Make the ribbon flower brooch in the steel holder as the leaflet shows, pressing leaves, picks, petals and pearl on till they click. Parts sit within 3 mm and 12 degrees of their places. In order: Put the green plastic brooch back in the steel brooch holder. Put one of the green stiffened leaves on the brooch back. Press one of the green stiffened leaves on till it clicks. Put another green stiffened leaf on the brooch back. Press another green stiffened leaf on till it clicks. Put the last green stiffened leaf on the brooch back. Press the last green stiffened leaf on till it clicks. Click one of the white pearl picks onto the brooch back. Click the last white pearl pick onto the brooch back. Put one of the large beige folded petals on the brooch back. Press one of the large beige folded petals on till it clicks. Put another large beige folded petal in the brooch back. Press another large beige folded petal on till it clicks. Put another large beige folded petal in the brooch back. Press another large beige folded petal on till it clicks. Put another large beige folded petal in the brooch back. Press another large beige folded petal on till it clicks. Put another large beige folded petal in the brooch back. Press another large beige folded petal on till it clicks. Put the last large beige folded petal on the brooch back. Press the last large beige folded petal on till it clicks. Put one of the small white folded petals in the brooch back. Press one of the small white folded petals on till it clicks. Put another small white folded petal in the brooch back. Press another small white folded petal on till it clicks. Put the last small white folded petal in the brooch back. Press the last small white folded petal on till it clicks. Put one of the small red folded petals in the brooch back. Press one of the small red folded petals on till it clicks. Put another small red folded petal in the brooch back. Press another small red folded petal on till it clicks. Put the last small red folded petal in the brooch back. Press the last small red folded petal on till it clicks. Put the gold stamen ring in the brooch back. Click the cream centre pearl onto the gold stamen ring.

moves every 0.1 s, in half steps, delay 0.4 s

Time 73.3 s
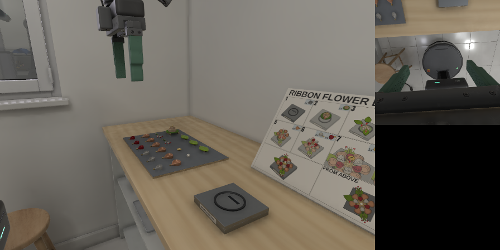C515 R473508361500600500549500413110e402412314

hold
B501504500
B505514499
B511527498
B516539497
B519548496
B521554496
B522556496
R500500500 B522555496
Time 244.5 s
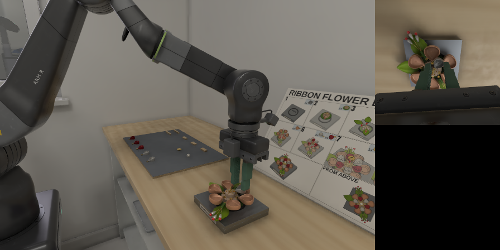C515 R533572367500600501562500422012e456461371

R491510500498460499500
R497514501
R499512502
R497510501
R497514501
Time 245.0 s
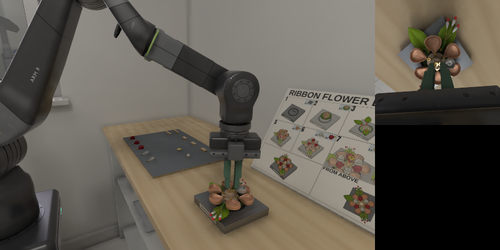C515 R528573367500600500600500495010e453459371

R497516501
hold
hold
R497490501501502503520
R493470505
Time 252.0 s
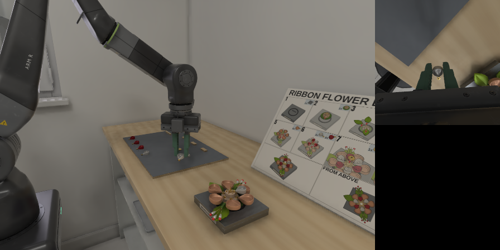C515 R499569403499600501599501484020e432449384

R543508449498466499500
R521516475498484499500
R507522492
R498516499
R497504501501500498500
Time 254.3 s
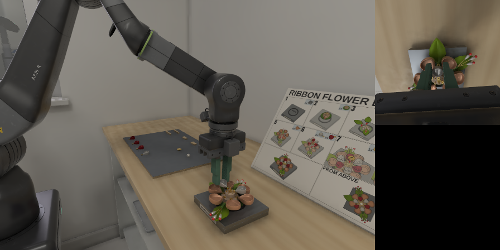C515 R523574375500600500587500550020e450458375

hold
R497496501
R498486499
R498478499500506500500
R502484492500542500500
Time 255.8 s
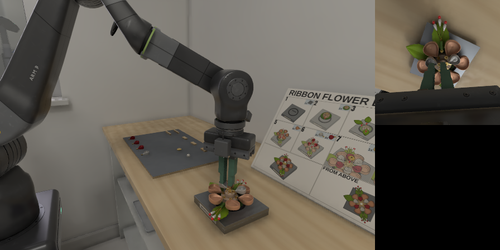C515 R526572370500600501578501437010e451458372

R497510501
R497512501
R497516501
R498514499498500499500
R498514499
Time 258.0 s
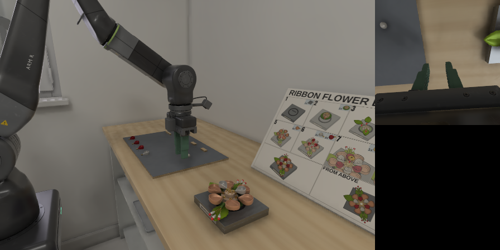C515 R494569410500600500546500411030e430449385

R420504604502502501500
R433522586
R450540564
R473544535
R490536513
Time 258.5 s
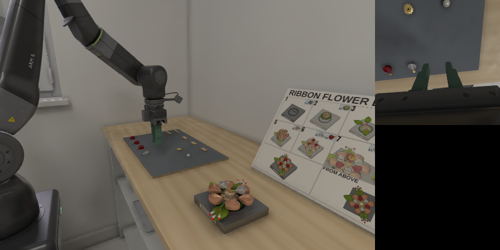C515 R471570439501600500543499410030e418448395

R500520500502502501500
hold
hold
R498498499
R498500499
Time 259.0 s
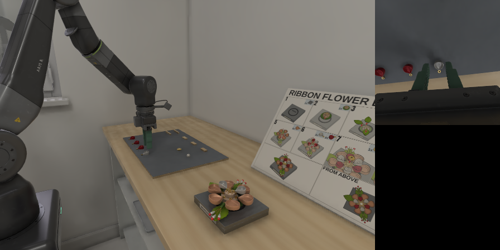C515 R462579451500600500543500410030e417452406

R499512497
R499524497500502500500
R499524497
R499516497
R499508497
R499504497
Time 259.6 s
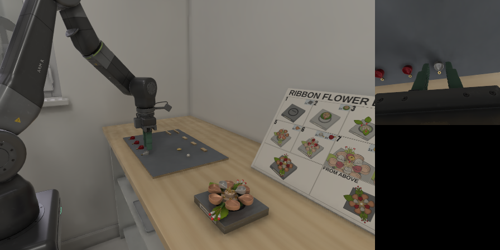C515 R462580450500600500542500409030e418453407

hold
hold
R498498499500500500497
hold
hold
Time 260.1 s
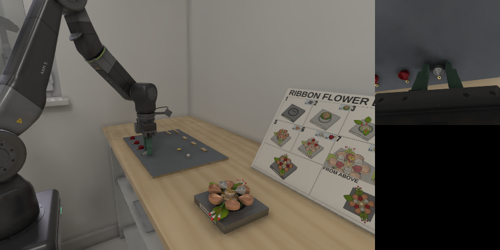C515 R463585450500600500541500409030e419454410

R501498498500500500497
hold
R499500497500500500497
hold
R498500499500500500497
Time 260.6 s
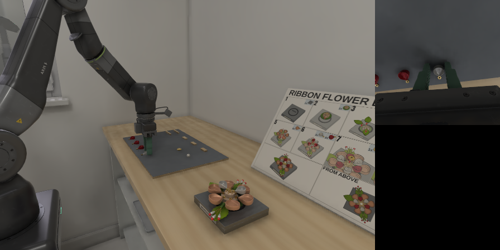C515 R462585450500600500541500409024e419455410

hold
hold
R499496497
R499490497
R499484497
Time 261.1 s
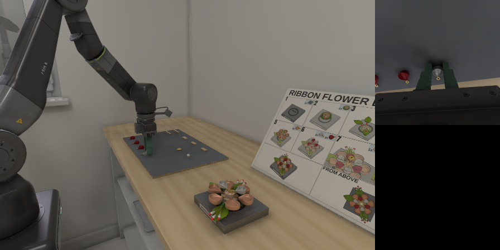C515 R463585450500600500541500409020e419455410

R499476497
R500470500
R500478500
hold
hold
hold
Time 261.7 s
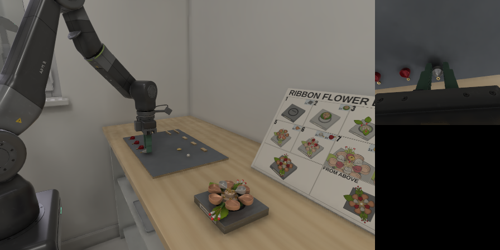C515 R462582450500600500541500409020e418453408

hold
hold
R500500496
hold
R500498496
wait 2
R510476483500514500500
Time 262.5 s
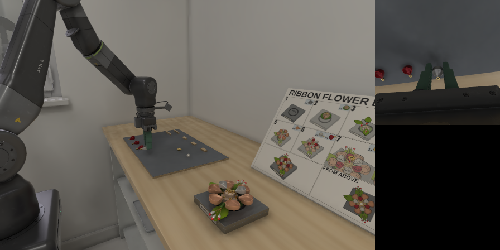C515 R463579450500600500541500409020e418452407

R522452462500530500500
R541448431501552498500
R557460408500572500500
R566476395500582500500
R568492392500584500500
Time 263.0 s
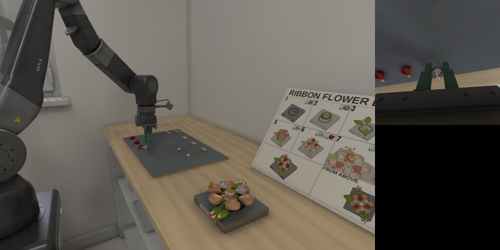C515 R464576448500600500535500406020e417451405

R569500390500584500500
R569500390498584499500
R569500390498584499500
R568500392498584499500
R571500391498586499500
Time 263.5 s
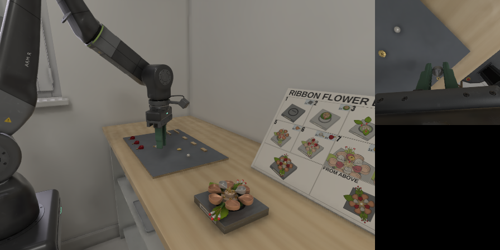C515 R481569422500600501466501406020e420447390

R571500391498586499500
R569500390498584499500
R568500392498584499500
R570500393500584500500
R566502397500580500500
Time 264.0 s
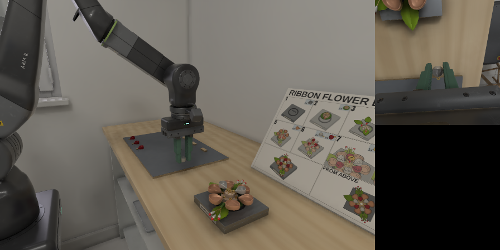C515 R500569393500600500409500459020e431448381

R552504417498566499500
R536508445498548499500
R518516473498526499500
R505522491
R500514500
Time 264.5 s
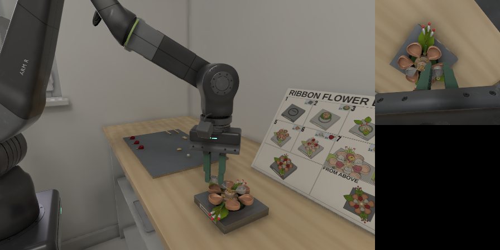C515 R519569364500600501406500534020e444453370

R497504501
hold
hold
hold
hold
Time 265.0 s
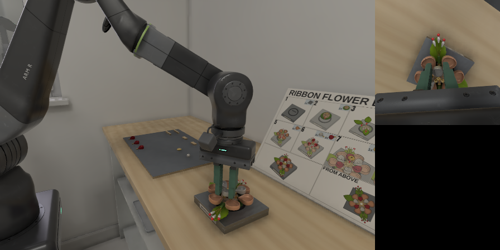C515 R523573359500600500413500549020e450457367

R496498502
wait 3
R499502502500502500500
R497504501
R497504501500502500500
R497504501
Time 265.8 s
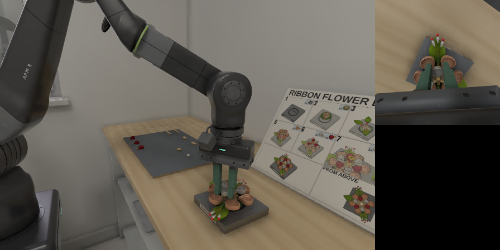C515 R522573359500600500413500549020e450457368

R497504501
R497504501
hold
hold
hold
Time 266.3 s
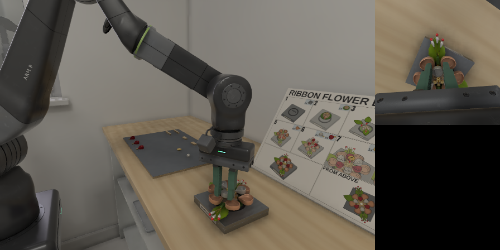C515 R522574360500600500414500550020e451457368

R497500501500500500504
hold
R497492501
R498482499
R501480503500476500500
R506488510500434500500
R509496517500406500486
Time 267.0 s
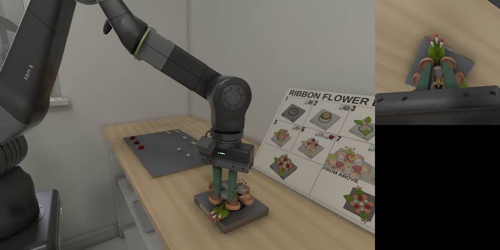C515 R522575360500600500414500550023e451457368

R508500518501398498500
R508500518501396498500
R509498517500396500500
R509498517500396500500
R509498517500396500500
